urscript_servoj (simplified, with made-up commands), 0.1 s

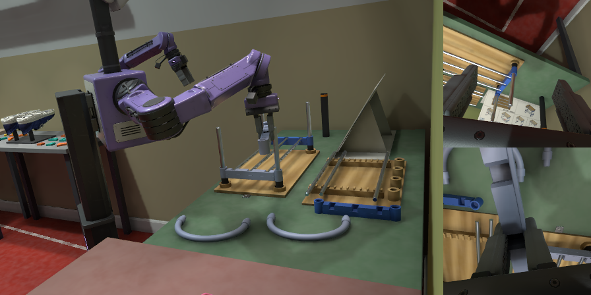R joints 123 100 70 117 -45 -129 9, 382 -470 249, 3 -3 -100, -82 57 -4, 23. L joints 149 81 60 126 -38 -103 43, 424 276 371, 32 -22 -92, 56 83 0, 94. Torso joints 831. Base. Camera -173 -1439 543, 37 89 -27, 90 -42 -12
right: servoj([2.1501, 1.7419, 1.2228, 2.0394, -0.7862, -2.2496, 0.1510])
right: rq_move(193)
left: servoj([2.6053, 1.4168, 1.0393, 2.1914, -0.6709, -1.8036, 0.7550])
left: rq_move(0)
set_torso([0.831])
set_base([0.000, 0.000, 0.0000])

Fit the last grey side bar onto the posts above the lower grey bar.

right: servoj([2.1733, 1.6222, 1.2157, 2.0940, -0.7057, -2.2218, -0.0309])
right: rq_move(252)
left: servoj([2.6049, 1.4173, 1.0392, 2.1909, -0.6710, -1.8032, 0.7538])
set_base([0.000, 0.000, -0.0001])
